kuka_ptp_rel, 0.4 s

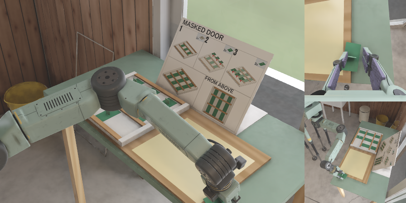R joints -4 102 98 85 102 92 -90, 776 -301 34, 39 23 -89, 21 -97 -15, 41. Torso joints 618. Camera 273 -821 854, 39 72 -58, 88 -48 -1

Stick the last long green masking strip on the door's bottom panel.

PTP_REL {A1 0.20, A2 -0.03, A3 0.02, A4 -0.25, A5 0.00, A6 0.00, A7 0.05}
